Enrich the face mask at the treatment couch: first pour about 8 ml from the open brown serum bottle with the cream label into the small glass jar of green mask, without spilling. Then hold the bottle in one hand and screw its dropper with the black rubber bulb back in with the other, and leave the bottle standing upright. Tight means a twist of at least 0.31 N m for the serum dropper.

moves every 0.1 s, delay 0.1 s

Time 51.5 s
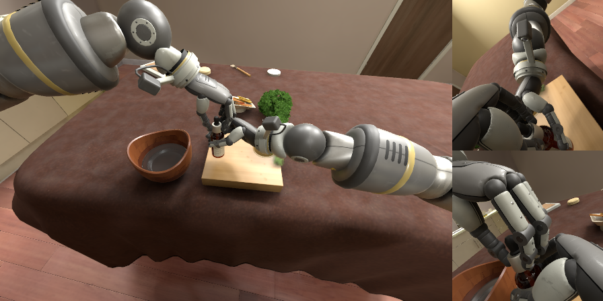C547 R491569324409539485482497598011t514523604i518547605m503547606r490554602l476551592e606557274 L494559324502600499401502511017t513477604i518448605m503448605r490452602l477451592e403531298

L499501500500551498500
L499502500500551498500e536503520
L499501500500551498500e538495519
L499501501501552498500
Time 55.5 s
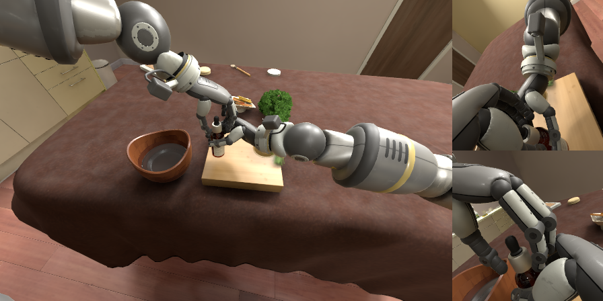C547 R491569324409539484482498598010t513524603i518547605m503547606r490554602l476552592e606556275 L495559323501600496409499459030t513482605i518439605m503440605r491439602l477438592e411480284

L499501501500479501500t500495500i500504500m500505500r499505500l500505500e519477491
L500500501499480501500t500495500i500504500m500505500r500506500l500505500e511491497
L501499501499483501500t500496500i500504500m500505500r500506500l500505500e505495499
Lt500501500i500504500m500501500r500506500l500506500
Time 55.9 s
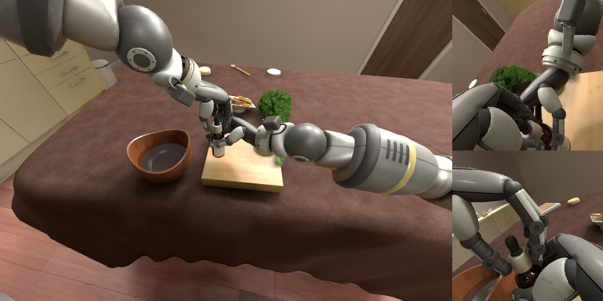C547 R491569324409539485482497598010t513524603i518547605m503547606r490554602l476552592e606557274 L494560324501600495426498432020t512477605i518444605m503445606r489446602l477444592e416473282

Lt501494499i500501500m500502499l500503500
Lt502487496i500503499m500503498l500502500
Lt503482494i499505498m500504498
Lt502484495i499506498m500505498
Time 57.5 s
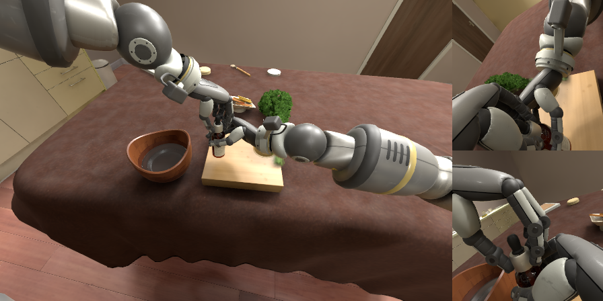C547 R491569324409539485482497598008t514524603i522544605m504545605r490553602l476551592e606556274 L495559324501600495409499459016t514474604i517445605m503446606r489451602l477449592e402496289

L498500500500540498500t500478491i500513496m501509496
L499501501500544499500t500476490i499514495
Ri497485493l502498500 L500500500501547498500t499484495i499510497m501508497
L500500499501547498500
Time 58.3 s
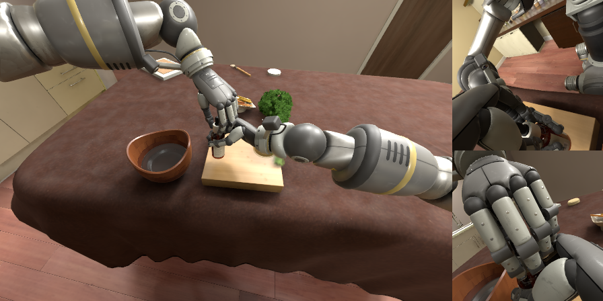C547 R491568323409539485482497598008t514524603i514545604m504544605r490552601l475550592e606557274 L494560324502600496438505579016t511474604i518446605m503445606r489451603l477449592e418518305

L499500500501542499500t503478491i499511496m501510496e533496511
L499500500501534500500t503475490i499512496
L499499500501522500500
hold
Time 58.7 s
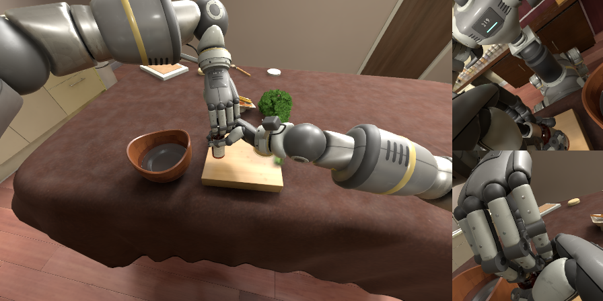C547 R490568324409539485482496598008t514524603i514545604m504544605r490552601l475550592e606557274 L494560324502600495490505599016t514475605i517446605m503447605r489451603l477449592e429518309

L498500500t499475489
hold
Rt499524491i502485493r500499500 L498499499501500501500
hold
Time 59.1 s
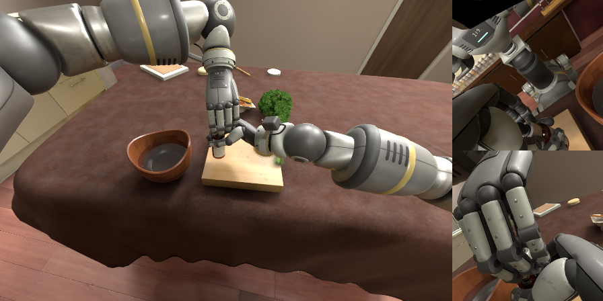C547 R490568324409539485482496598008t514524603i515545604m504544605r490552601l475550592e606557274 L494560324502600495494505600015t515474604i517446605m503447605r489451603l477449592e430518309

Rt501533485i500482491m500493496r500498500l502498499 L498500500501503501500t500467483i499517493m500510495
Rt501535483i498484492r500497499 L499500500501510500500t500465482i499519493m500511495e506496501
Rt501535483r500496499 L499500500501515500500i500519492m501512495
L499500500501517500500i501520492
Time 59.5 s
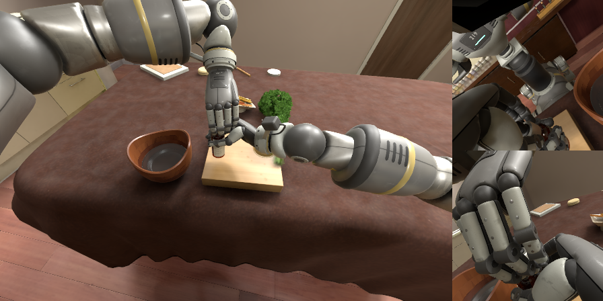C547 R490569324409539485482497598007t514525603i519543604m504544605r490552602l476551592e606557274 L494560324502600495504505600014t515473604i516445605m502447605r489451603l477449592e432518310

L499500500501517500500e510495502
L498500500501517500500e510489500
L498500500501517500500t496466482e510485499
L499500500501517500500e510484499
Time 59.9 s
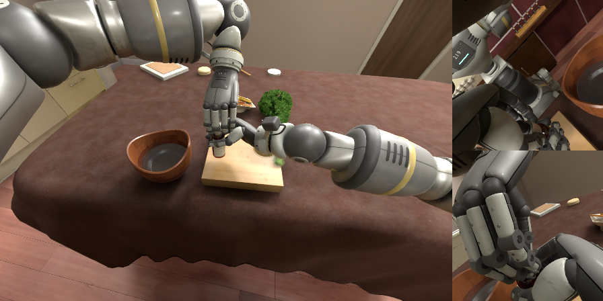C547 R490568324409539485483497598007t514524603i519544604m503544605r489552602l476551592e606557274 L494559324502600495528505596012t519472604i520447605m502448605r489451603l477449592e437514310

L498501500501517500500t493467482i497518492e509485499
L498501501502517500500e509484498
L498499500502514500500
L498499499501508501500t491468482i499519492m502511495e504492498
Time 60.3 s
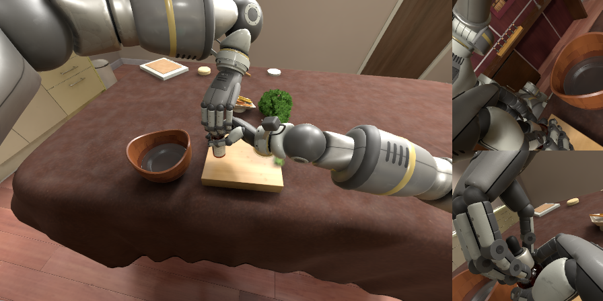C547 R490568324409539486483497598007t514524603i519544604m503544605r489552602l476551592e606557274 L494559324502600495550503586012t520471604i518446605m502448605r489451603l477449592e441509309

hold
L498501501t489469482
Ri497485493r501496499l501498500
hold
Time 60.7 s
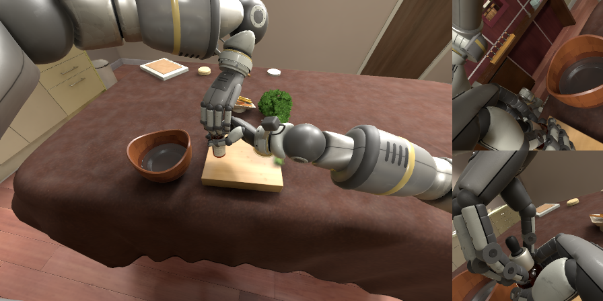C547 R490569324409539486483497599007t515524603i519543604m503544605r489551602l476551591e605557274 L494560325502600494554504584011t520471604i520447605m502448605r489451603l477449592e441508310

hold
Lt488469482m502512494
hold
hold
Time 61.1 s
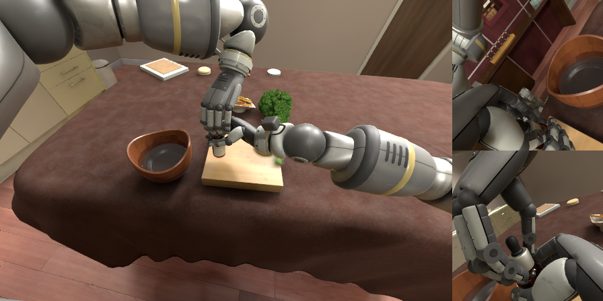C547 R490569324409539486483497599007t514524603i519544604m503544605r490551602l476551592e606558274 L494560325502600494554504584011t520471603i520447605m502448605r489451603l477449592e441508310

hold
L498500500501507500500
L498500500501511500500e503493499
L498500500502509500500
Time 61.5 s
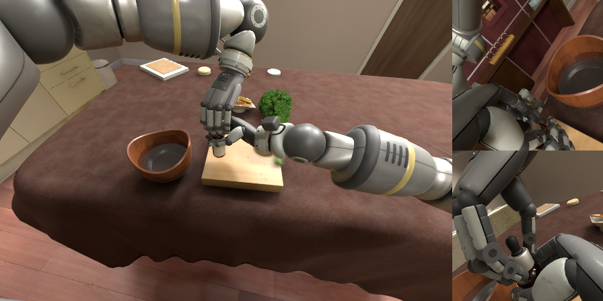C547 R490569324409539486483497599007t515524603i519544604m503544605r490551602l476551592e606558274 L494560325502600494558504581011t520471603i520447605m502448605r489451603l477449592e442507310

hold
hold
hold
hold
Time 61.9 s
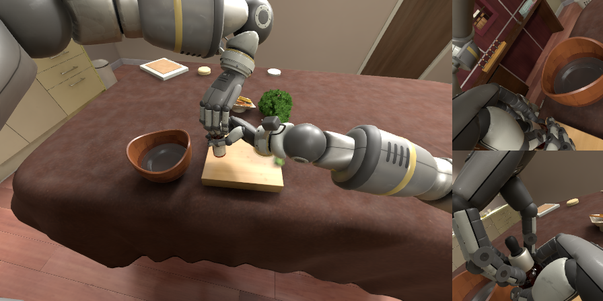C547 R490568324409539486483497599007t515524603i519544604m503544605r490551602l476551592e606557274 L494559324502600495562503578010t521470603i520447605m502448605r489451603l477449592e442506309

hold
Rt499535483i497485493m500494497r500496498l501497499
hold
hold
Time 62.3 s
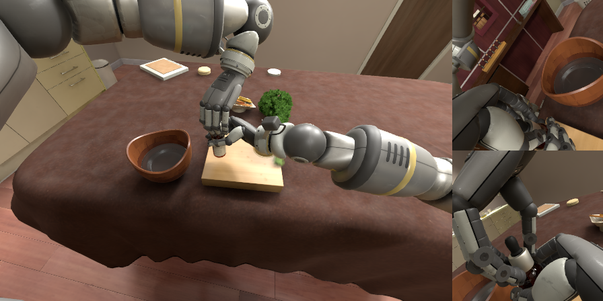C547 R490568324409539486483497599007t514524603i519544604m503544605r490550601l476550592e606557274 L494559324502600495562503578010t521470603i520447605m502448605r489451603l477449592e442506309

hold
Rt498532485i497487494m501495498r500497499 L497500500501493501500t487472485i497516494m503511495
Rt496526490i498491497m501498499r500498500l501498500 L497500500501485502500t485478489i497512496m503509496
Rt495521493i497495499m501499500r500499500l501499500 L497501500500482502500t486482492i497509497m502507497e493499498
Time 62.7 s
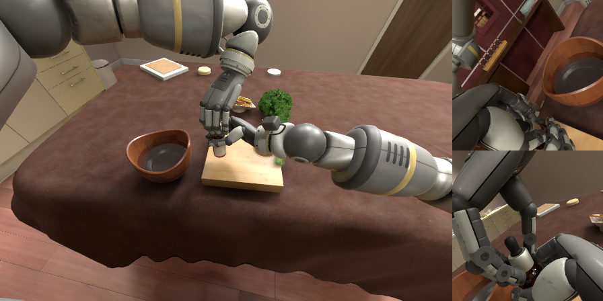C547 R490568324409539486483497599007t514524603i522542604m503544605r490550601l476551591e606557274 L494559324502600495556503583012t519471604i520447605m502448605r489451603l477449592e441507309

Rt495518494i496498500l502498500 L498501500500483502500t494488496i499507498m501505498
Rt502517495i497491497m500494498r500499500l502499500 L498500499501490501500t499494498i500502499m500503499
Rt502516496i498490497m500495498 Lt503498500i501500500m500501500
Rt502514497i499490497r500499500 L498500501501499501500t503498499i501499500m500500499r500499500l500499500
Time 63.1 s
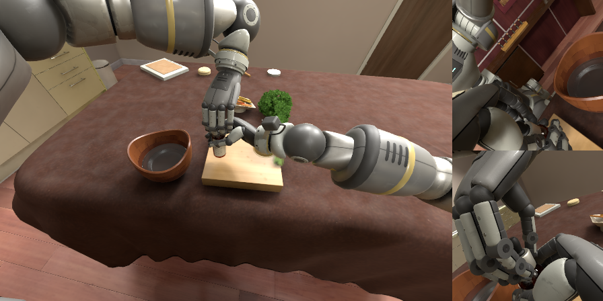C548 R490570323409539485483497598008t513524603i518546605m503543605r489551602l475551592e605559273 L494561323502600495539504592015t517474604i519446605m502447605r489451603l477449592e439508308

Rt501513497i499491497 Lt502498499m500499500r500498500l500498500
Lt501499499i500499500m500499500r500498500l500498500
Rt500513497i499491497m500498499 Lt501501499i500497500m500497500r500496500l500496500
Rt500512497 Lt498507500i499493500m501493500r500492500l500492500
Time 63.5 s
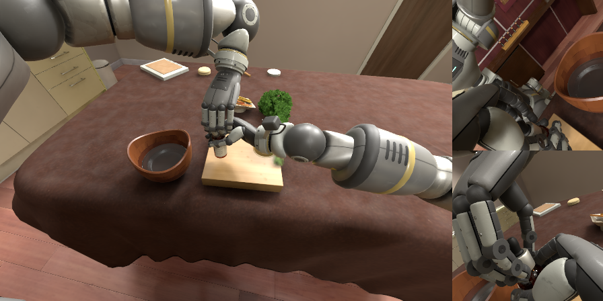C547 R491569324409539485482497598008t513523604i517546606m503543605r489550602l476551592e606557274 L494560325501600495539504592017t519475604i520445605m502445606r489449603l477447592e439507309

Lt496511500i499490500m501489499r500491500l500488500
Ri499492497 L500500500500500500500t495510501i498491500m501491500r500490500l500489500
Rt501512498 Lt496507501m501495500r500492499
L500501500t496506500i499499500m500499500
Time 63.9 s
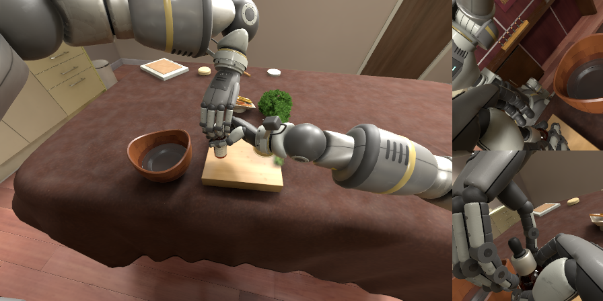C547 R491569324409539485482497598008t513523604i517546606m503543605r489550602l476551592e606557274 L494560325501600495539504592036t516483604i518434605m503435605r489437603l477434592e439507309

Ri500494498 Lt495506500
Rt502512497 Lt495506500i500501500
L500499500t495506500
L501492500
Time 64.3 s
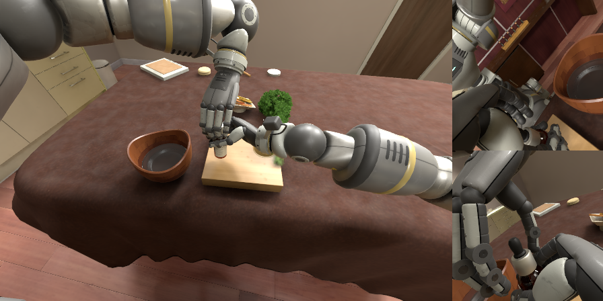C547 R491569324409539485482497598008t513523604i517546605m503543605r489550602l476551592e606557274 L493560325501600495539504592038t514484604i518434605m503434605r489434602l477433592e439507309

L501484501t496506500
L500475501t499502500e501486496
L499470501t502498500e501483495
L499473501e502487496
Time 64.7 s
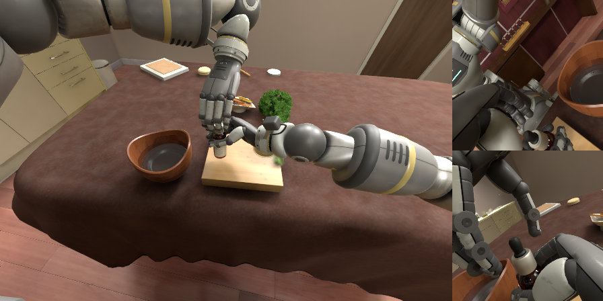C547 R491569324409539485482497598008t513524604i518546606m503543605r489550602l476551592e606557274 L493551325501600496539504592043t510490604i518434605m503434605r489434602l477433592e440502308

L500480501e502492497
L500490501
L500497500
hold
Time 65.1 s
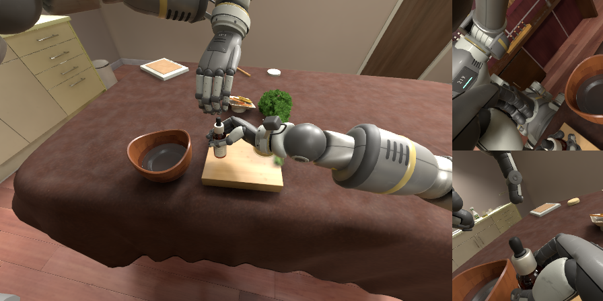C547 R491569324409539485482497598008t513524604i518546606m503543605r489550602l476551592e606557274 L493544325501600496539504592041t512488604i518434605m503434605r489434602l477433592e440500307

hold
hold
hold
hold
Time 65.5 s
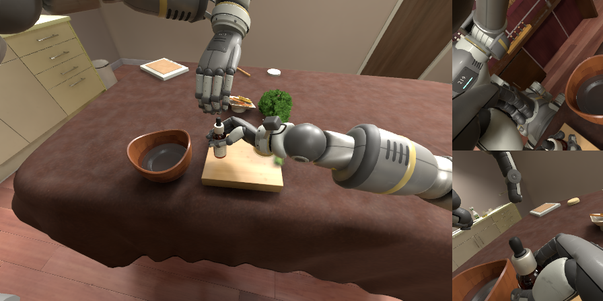C547 R491569324409539485482497598008t513524604i518546606m503543605r489550602l476551592e606557274 L493544325501600495539504592041t512488604i518434605m503434605r489434602l477433592e440499307

hold
hold
hold
hold
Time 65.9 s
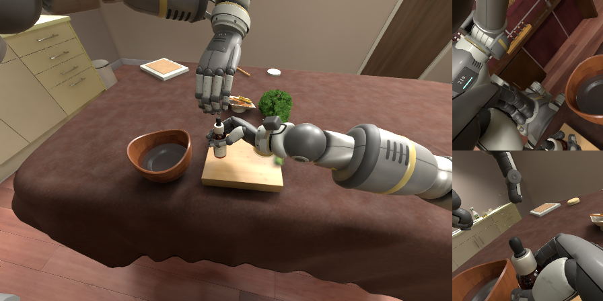C547 R491569324409539485482497598008t513524604i518546606m503543605r489550602l476551592e606557274 L493544325501600495539504592041t512488604i518434605m503434605r489434602l477433592e440499307

hold
hold
hold
hold
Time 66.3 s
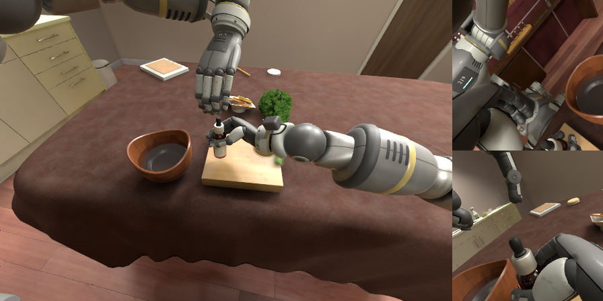C547 R491569324409539485482497598008t513524604i518546606m503543605r489550602l476551592e606557274 L493544325501600495539504592041t512488604i518434605m503434605r489434602l477433592e440499307

hold
hold
hold
hold
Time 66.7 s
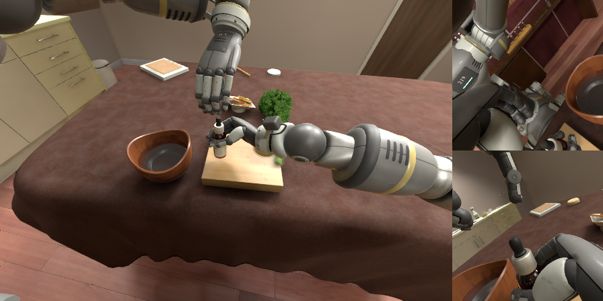C547 R491569324409539485482497598008t513524604i518546606m503543605r489550602l476551592e606557274 L493544325501600495539504592041t512488604i518434605m503434605r489434602l477433592e440499307

Rt500511497i500495498m500497498l500499500
hold
hold
Rl501498500
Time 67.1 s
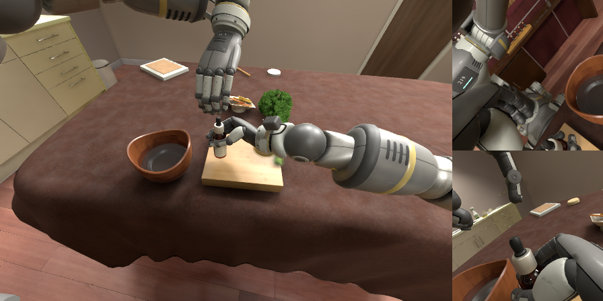C547 R491569324409539485482497598007t513524604i518546605m503543605r489550602l475551592e606557274 L493544325501600495539504592041t512488604i518434605m503434605r489434602l477433592e440499307

hold
hold
Rt500510498i499495499m501496498l502497499
hold
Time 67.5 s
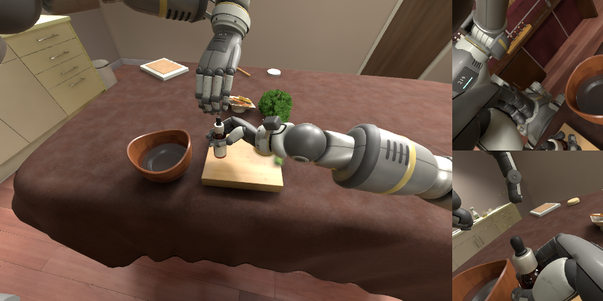C547 R491569324409539485482497598007t513524604i518546605m503543605r489550602l475550592e606557274 L493544325501600495539504592041t512488604i518434605m503434605r489434602l477433592e440499307

hold
hold
hold
hold
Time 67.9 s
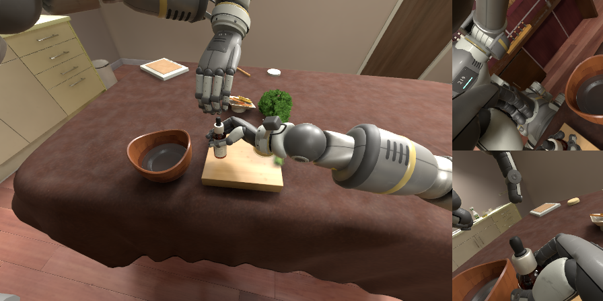C547 R491569324409539485482497598009t513523604i518547606m504543605r489550602l475549592e606557274 L493544325501600495539504592041t512488604i518434605m503434605r489434602l477433592e440499307

hold
Rt500512497i500493498m500498499l502499500
hold
hold
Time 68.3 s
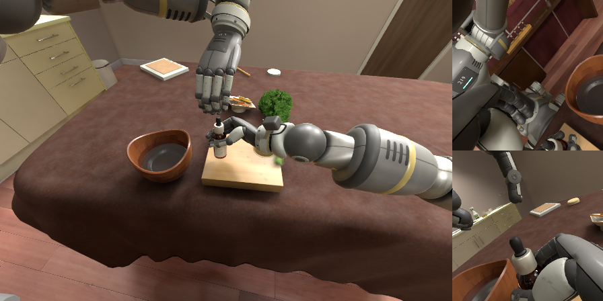C547 R491569324409539485482497598009t513523604i518547606m503543605r489550602l475550592e606557274 L493544325501600495539504592041t512488604i518434605m503434605r489434602l477433592e440499307

hold
hold
hold
hold
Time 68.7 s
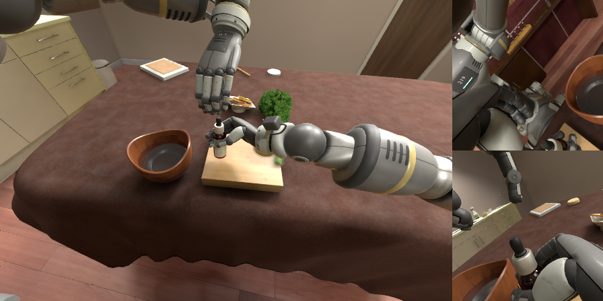C547 R491569324409539485482497598009t513523604i518547606m503543605r489550602l476550592e606557274 L493544325501600495539504592041t512488604i518434605m503434605r489434602l477433592e440499307

hold
hold
hold
hold
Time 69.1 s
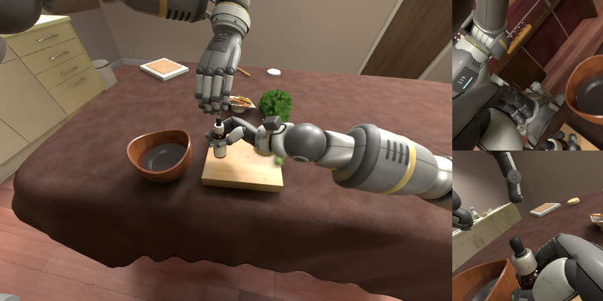C547 R491569324409539485482497598009t513523604i518547606m503543605r489550602l476550592e606557274 L493544325501600495539504592041t512488604i518434605m503434605r489434602l477433592e440499307

hold
hold
hold
hold
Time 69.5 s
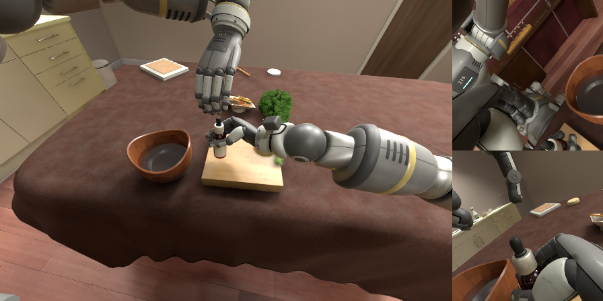C547 R491569324409539485482497598009t513523604i518547606m503543605r489550602l476550592e606557274 L493544325501600495539504592041t512488604i518434605m503434605r489434602l477433592e440499307

hold
hold
hold
hold
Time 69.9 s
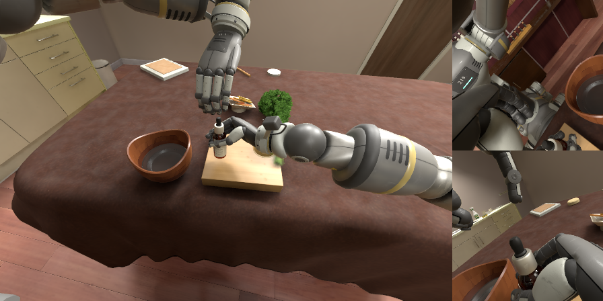C547 R491569324409539485482497598009t513523604i518547606m503543605r489550602l476550592e606557274 L493544325501600495539504592041t512488604i518434605m503434605r489434602l477433592e440499307

Rl503498499
hold
hold
Rl501499499
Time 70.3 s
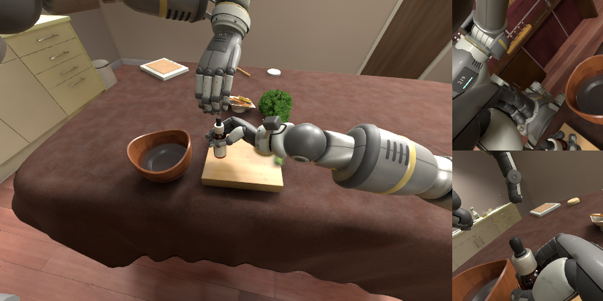C547 R491569324409539485482497598009t513523604i518547606m503543605r489550602l477550592e606557274 L493544325501600495539504592041t512488604i518434605m503434605r489434602l477433592e440499307

hold
hold
Rt501512497l502500500
hold
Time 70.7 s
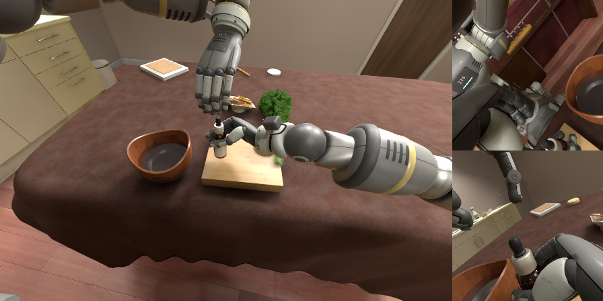C547 R491569324409539485482497598009t513523604i518547606m503543605r489550602l476550591e606557274 L493544325501600495539504592041t512488604i518434605m503434605r489434602l477433592e440499307

hold
hold
hold
hold
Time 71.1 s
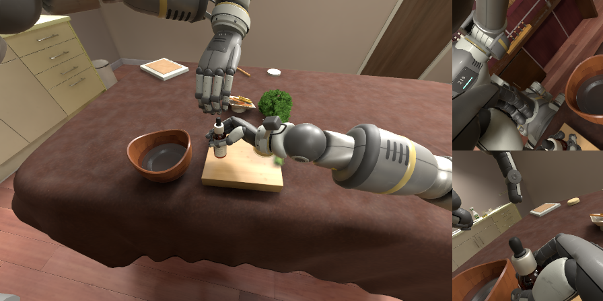C547 R491569324409539485482497598008t513524604i518547606m503543605r489550602l477551592e606557274 L493544325501600495539504592041t512488604i518434605m503434605r489434602l477433592e440499307

hold
hold
hold
hold
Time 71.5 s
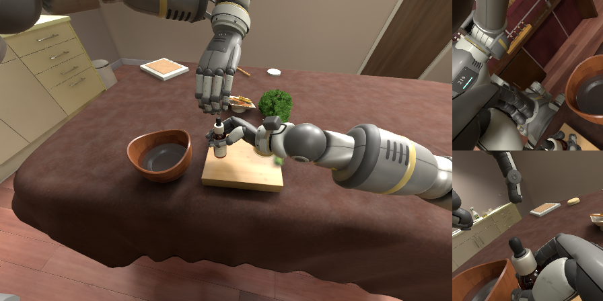C547 R491569324409539485482497598008t513524604i518547606m503543605r489550602l477551592e606557274 L493544325501600495539504592041t512488604i518434605m503434605r489434602l477433592e440499307

hold
hold
hold
hold
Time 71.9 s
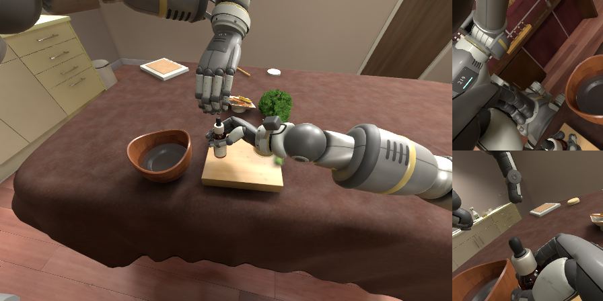C547 R491569324409539485482497598008t513524604i518547606m503543605r489550602l477551592e606557274 L493544325501600495539504592041t512488604i518434605m503434605r489434602l477433592e440499307

R499504499503500500500t502512497l500499500
R498509499505500500500
R498510499505500501500
R499508499
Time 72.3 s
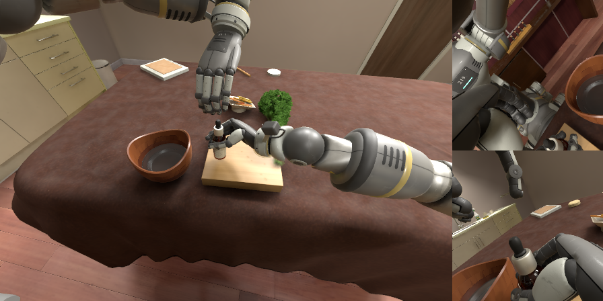C547 R490571324409539487482492598008t514524604i518547606m503543605r489550602l476551592e605561273 L493544325501600495539504592041t512488604i518434605m503434605r489434602l477433592e440500307

R499506500502500500500
R499505500
R500503500
hold
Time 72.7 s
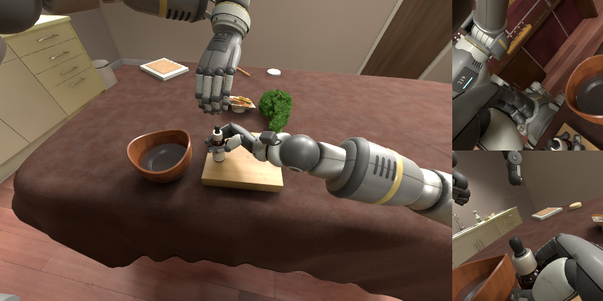C547 R490574324409539488482490598008t514524604i518547606m503543605r489550602l476551592e605563272 L493544325501600495539504592041t512488604i518434605m503434605r489434602l477433592e440499307

hold
hold
hold
R500501500t500507499i499495499m500499500
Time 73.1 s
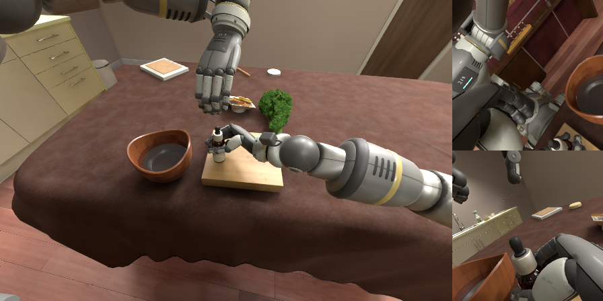C547 R490574324409539488482490598008t514524604i518547606m503543605r489550602l476551592e605563272 L493544325501600495539504592041t512488604i518434605m503434605r489434602l477433592e440499307

R500501500499500500500t500501500i500499500m500499500
Rt500499500i500499500m500501500r500501500l500501500
Ri500499499
Ri500500499m500501499r500502500l500502500
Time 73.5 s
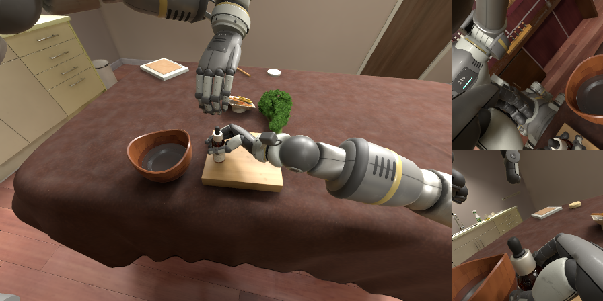C547 R490574324409539487482490598013t514521604i519549607m503544605r489551602l476551592e605563272 L493544325501600495539504592041t512488604i518434605m503434605r489434602l477433592e440500307

Rt500501500m500502500r500502500l500502500
Rt500497500i500505500m500505500r500504500l500505500
Rt499492500i499510500m500512500r500508500l500508500
Rt499489500i499514499m500514500r500510500l501510500
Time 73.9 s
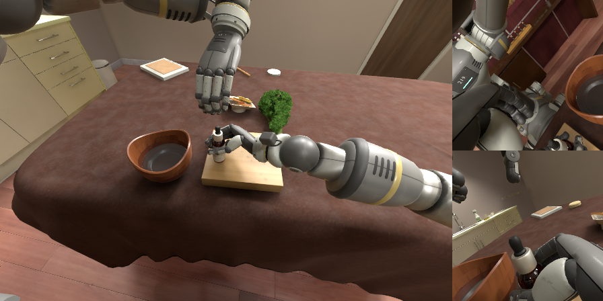C547 R490574324409539487482491598017t514520604i519551606m503548605r489554602l476555592e605563272 L493544325501600495539504592041t512488604i518434605m503434605r489434602l477433592e440500307

Rt499489500i499513499m500515500r500511500l500511500
Rt500489500i500512499m500514500r500511500l501511500
Rt500489500i500511500m500513500r500511500l501511500
Rt500492500i500508500m500510500r500508500
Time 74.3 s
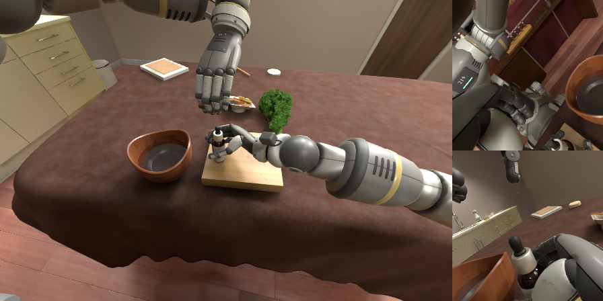C547 R490574324409539487482491598048t513506605i518567605m503566605r489568602l476570592e605563272 L493544325501600495539504592041t512488604i518434605m503434605r489434602l477433592e440499307

R501500500t500496500
R506498501t500499500m500502500l500501500
R513496502t500502500
R519494502t500503500
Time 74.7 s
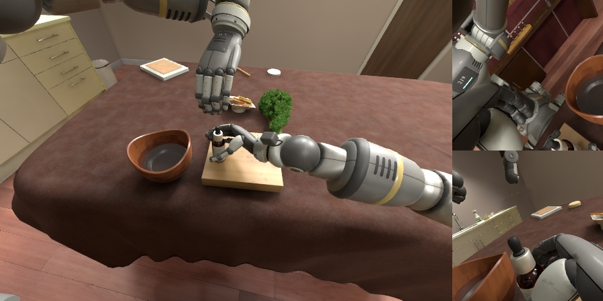C547 R492573324409539487482491598060t513500605i518573605m503574605r489574602l477575592e607560271 L493544325501600495539504592041t512488604i518434605m503434605r489434602l477433592e440499307

R523494503t500503500
R525492504t500503500
R526490504
R526486503
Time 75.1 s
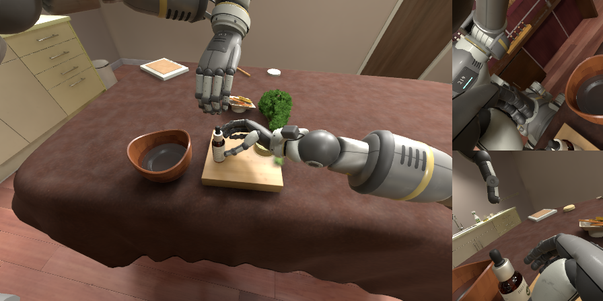C547 R502570325409539487482490598057t513504604i518573605m503574605r489574602l477575592e614549268 L493544325501600495539504592041t512488604i518434605m503434605r489434602l477433592e440500307

R525484503
R521486503
R515490503
R507495501
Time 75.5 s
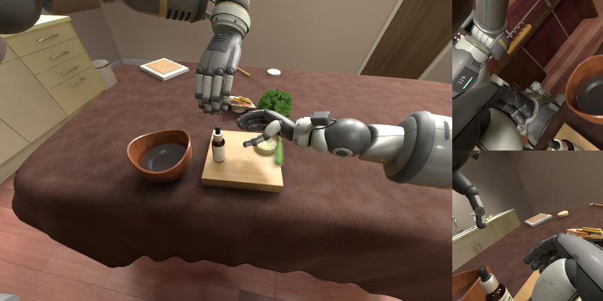C547 R512564327409539487482490598056t513505604i518573605m503574605r489574602l477575592e618532266 L493544325501600495539504592041t512488604i518434605m503434605r489434602l477433592e440500307

hold
hold
hold
hold
